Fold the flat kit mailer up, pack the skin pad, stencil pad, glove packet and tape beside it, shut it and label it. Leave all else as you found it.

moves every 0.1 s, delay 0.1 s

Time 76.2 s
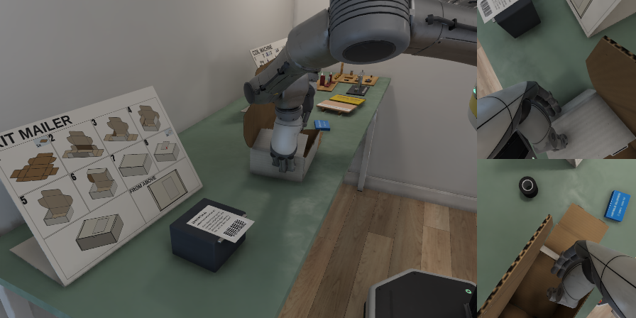C526 R539597521461554426520584550027t515529634i525571635m506573635r489573632e615506588 L529601471527567569525426563043t513481634i525422635m506421635r488420631e542506381

Rr496524502 Lt500500501i500497501m500499501
Lt499506502i501495501m500498501
Ri506526501 Lt498508502i501494501m500497501
Rm500501501 Lt499506501i500498500
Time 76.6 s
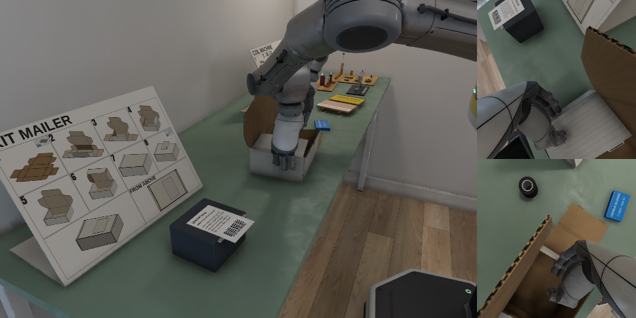C526 R539597521461554426520584550027t515529634i525571635m507572635r489573632e615506588 L530601472525574563527433569038t514476634i525421635m507422636r488420631e541503387

hold
Ri506526501 L500501502
Rm499500500 L500501503498500501500
Rr495523502 L502502505492500503500e499490524
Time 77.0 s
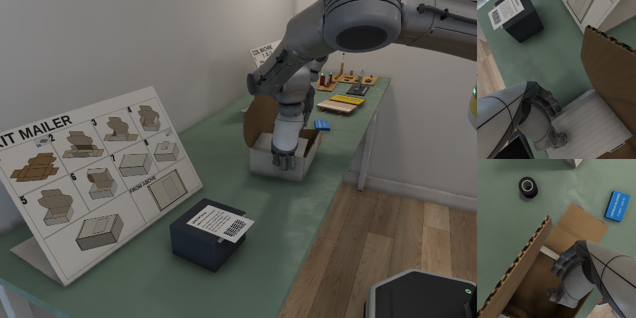C526 R539597521461554426520584550028t515529634i525572635m507573636r489573632e615506588 L530601472525574562527433569042t514479635i525420635m507421636r488420631e541503387

L503503508485500506500t500502500i500499500m500499500r500499500
Ri506525501 L504504511481500508500t500503500r500498500
L504505511480500508500
L503506509480500508500
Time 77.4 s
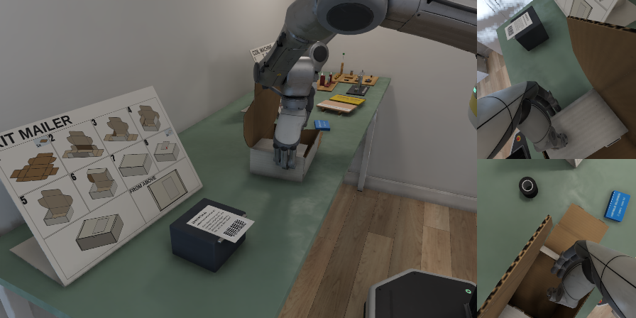C526 R539597521461554426520584550028t515529634i525572636m506573636r488573632e615506588 L531602474518587547532450580045t513481634i525420635m507420636r488419631e541498400

L502507508481500508500t500499500m500501500r500501500
Rr496523502 L501509507482500507500t501491499i500504499m500503499r500505500
L501510505483500506500t501491499r500507500
L500510502487500505500t500493499i500504499m500503499
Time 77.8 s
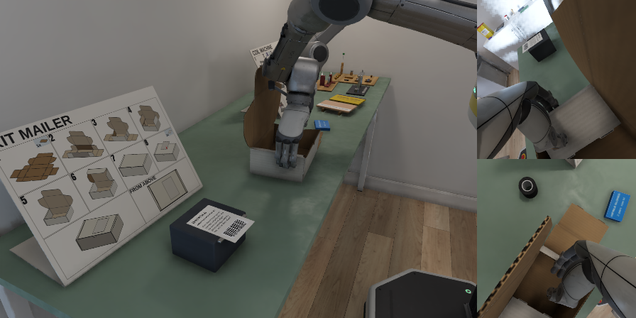C526 R539597521461554426520584550028t515529634i525572636m506573636r488573632e615506588 L531605475509597523535475590042t514478634i525421635m507420635r488421631e543496420

L500510501492500504500t500495499i500504500m500504499r501500500
Ri506524501 L499511499t499496500r500501500
L498510498t499497500i500503500r500501500
L497509496t499496499i499504499m500503500r500501500
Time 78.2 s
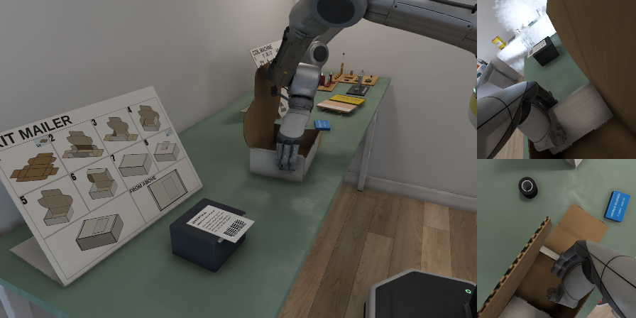C526 R539597521461554426520584550028t515529634i525572636m506573636r488573631e615506588 L531608475505599514536485592034t515474634i525424635m507423634r489423631e545498429

Rr497523502 L498508496t499495499i499504499m500503500
L498506496501500499500t500494499i500502500
Ri505524500 L498504497502500499500t500494499i500502500
L498503497503500499500t500493499i500503500m500502500r500501500
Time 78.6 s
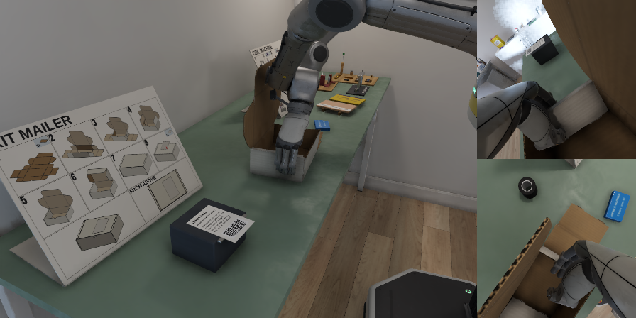C526 R539597521461554425520584550028t515529634i525572636m506572636r489573631e615506588 L530611474506599515536484592028t515471633i524427634m507427634r489424631e544500429

L499503498502500499500t500493499i500503500
Rm501500500r496523502 L498502498502500499500t500492499i500503500m500503500
Ri506525500 L498502498502500499500t500491498i500504499m500503500r500501500
Lt500490498i500505499m500503500
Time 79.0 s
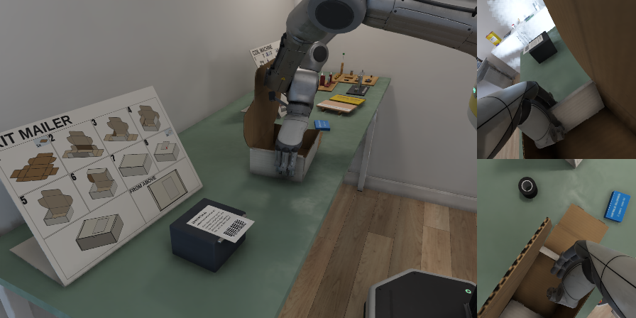C526 R539597521461554425520584550027t515529634i525571636m506572635r489573631e615506588 L530612473507598518536481591020t516467633i524431634m507429634r489425631e543500426

Lt500489497i500505499m500504499r500501500
Ri506526501 Lt500490497i499505499r500502500
Lt500490497i499506499m500504500
Ri506527501 Lt500490497i499507498r500502500
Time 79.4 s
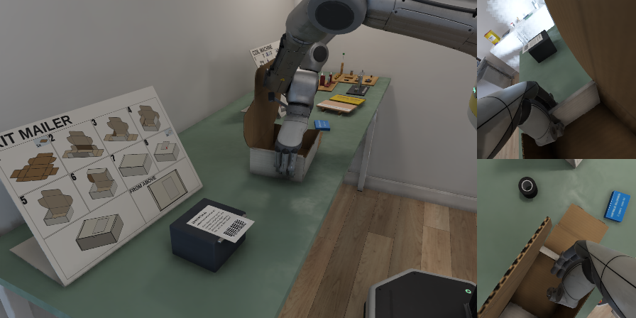C526 R539597521461554425520584550027t515529634i525571635m507572635r489573631e615506588 L530612472507598519536480591011t517461632i524434634m507433634r489427631e543500425

Lt500489496i500508498m500504499r500502500
Lt500487496i499509498m500505499r500502500
Rm500501500 Lt500486495i499509497m500505498r500502500
Ri506527501 Lt500487495i499510496m499506498r500502500
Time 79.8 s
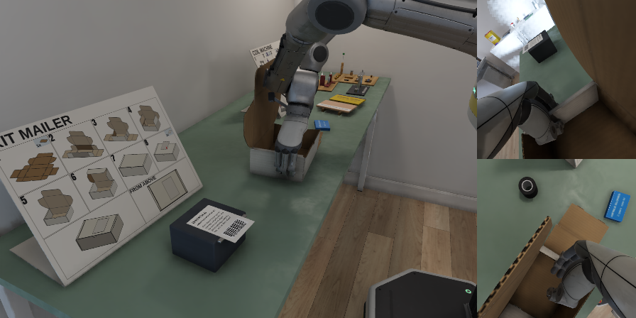C526 R539597521461554425520584550027t515529634i525571635m507572635r489573631e615506588 L530612472507598519536480591006t517458631i524436634m507435634r489429631e543500425

Lt500486495i499512496m499506498r500502500
Ri506527501m499501500 L499501501503500499500t500485494r500503499
L499501500507500497500t500483494i498512496m500507498
Ri506527500 L499502499510500496500t500482493i498514495m500508497r500502500e495502477
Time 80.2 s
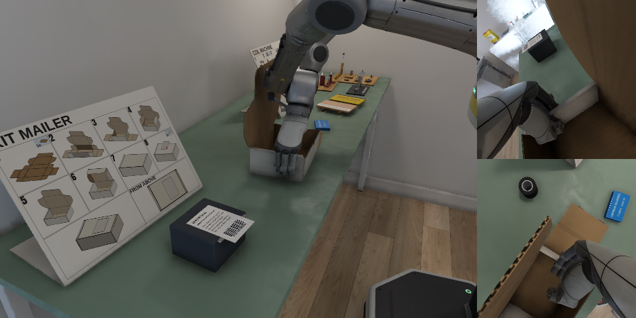C526 R539597521461554425520584550028t515529634i525572636m506572635r489573631e615506588 L530612472508597521536478591005t517458632i525437634m506436634r489432630e543500424

L498502499511500495500t500480492
L499503500511500495500t500478491i498515495m500509497r500502500
Rm501499500r495522502 L499503500512500495500t501477490r500502499
L499503501509500496500t501475489i498515494r500503499
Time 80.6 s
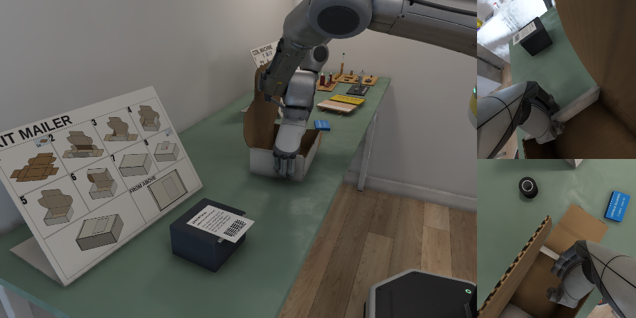C526 R539597521461554426520584550028t515529634i525572635m506573635r489573631e615506588 L529612472513593535534463586006t517460633i524438634m507436634r489434630e541501414

Lt501473488m499510496r500502500
L500503503499500500500t501472487i499516493
L500503504494500502500t501471487r500501500
Rr496522503 L501504505490500504500t501471486i498517493r500502500
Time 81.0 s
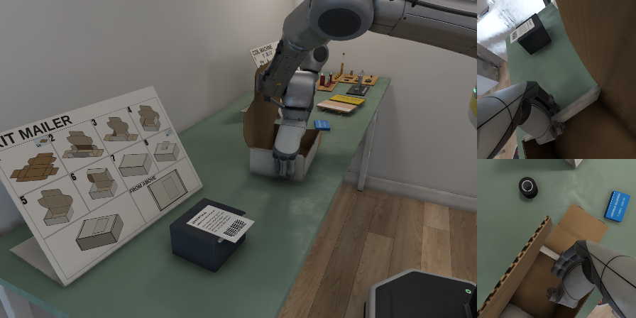C526 R539597521460554426520584550027t515529634i525572635m507572635r488573631e615506588 L529612472514593535534463586006t517460632i525438634m506437634r489437630e541501411

L501504505488500505500t501470486m500510496e506500535
L501504505487500505500t501469485i497517493r500502500e508500538
L501505505486500505500t501470485r500503499e508505537
L500506505485500506500t501471486i497518492m499510495e509508537
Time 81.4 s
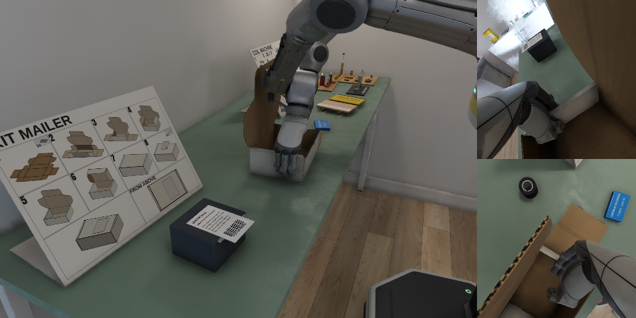C526 R539597521461554426520584550027t515529634i525572635m507572635r488573631e615506588 L530612472507598518536481591004t517458632i525438634m507437634r489437630e543500424

L500506505485500506500t500472486r500504499e510510537
L500506504489500504500t500472487e508509528
Ri505527501r497522502 L500506502t500473487i499519492m500511495
Lt499474487r500505498
